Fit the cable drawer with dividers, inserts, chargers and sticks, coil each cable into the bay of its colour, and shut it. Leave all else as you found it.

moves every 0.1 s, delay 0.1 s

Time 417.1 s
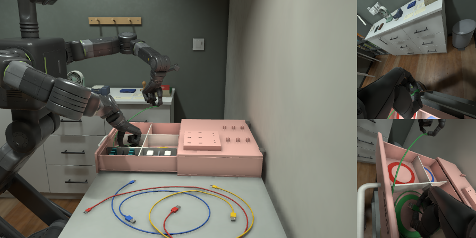C518 R447627543497600495575505566004t517534606i518560608m506545562r490543556l478542551e423552454 L472601607515597480560474424001t517466606i519445609m506455563r490457556l478459551e433529654

Rt501505498i501495498
Rt500499500i499500500
Rt500498500i498501500
Rt500497501i499502500
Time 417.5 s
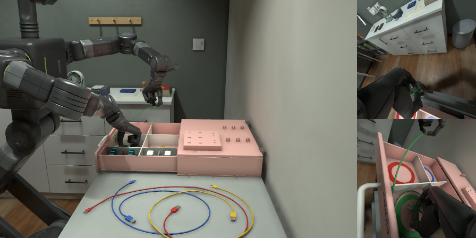C518 R447627543497600495575505566005t517533606i518561608m506545562r490543556l478542551e423552454 L472601607515597480560474424001t517466606i519445609m506455563r490457556l478459551e433529654

Rt500497501i500503499
Rt500494501i499506499m500500502r500499501l500499501
Rt500496499m500499506r500497503l500498504
Rm500498507r500498506l500499503
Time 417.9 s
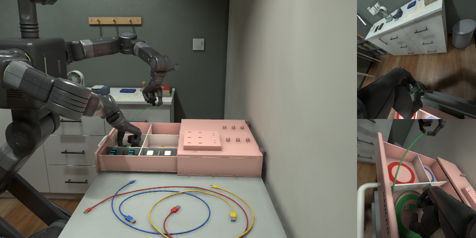C518 R447627543497600495575505566012t517528607i517566608m506544564r490542557l478541552e423552454 L472601607515597480560474424001t517466606i519445609m506455563r490457556l478459551e433529654

Ri500501500m500499507l501499505
Rm500500505r500500503
Rm500501504r500500502l501499504
R499498500r500500502l500500502
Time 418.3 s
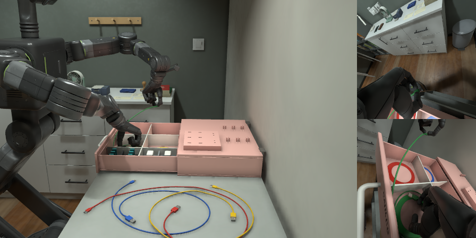C518 R447627543497600495575505566014t517527606i517568608m506543572r490540562l479539557e423552454 L472601607515597480560474424001t517466606i519445609m506455563r490457556l478459551e433529654

R499491500499500501500r500500502l500500502
R499481500498500503500r500500502 L499499500500501499500
R500468498496501505500r500500502 L499498497500504499500
R500459494495502507500 L498498494500509500500
